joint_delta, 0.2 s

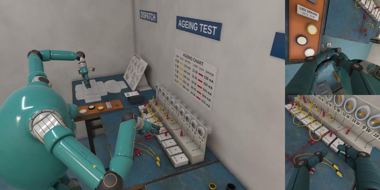R joints 35 69 -16 129 50 -68 111, 510 -253 167, 69 23 -69, 49 -84 21, 25, tips 0 -22 145, 12 20 146, -12 20 146. L joints 70 113 -63 104 -40 77 -87, 360 395 230, -2 -51 -86, -3 -86 51, 0, tips 0 5 144, 12 -3 146, -12 -3 146. Torso joints 461. Base. Camera 36 -984 824, 44 78 -45, 86 -51 -3

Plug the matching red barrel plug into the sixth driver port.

R603503440518622324532499t500499500i500500500m500500500 L500500500500500500500501t500499500i500500499m500500499 B500500500
